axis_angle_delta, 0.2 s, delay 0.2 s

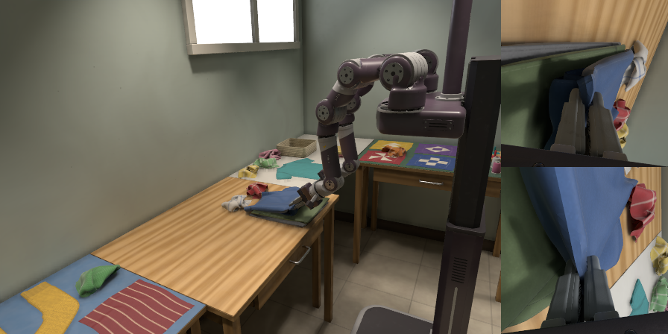R 467 -106 862, 79 4 -62, 62 0 79, 8. L 468 105 862, 79 -4 -61, 61 2 79, 8. Base. Camera -107 1273 1485, 53 -79 -32, -84 -54 -7

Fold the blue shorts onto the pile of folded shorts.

right position: -2.2 0.0 -1.5; rotation: -0.41 -0.89 -0.19 2.5; gripper: 0.5
left position: -2.3 0.0 -1.6; rotation: 0.49 -0.81 0.34 2.8; gripper: 0.4
base: 0.0 0.0 0.0
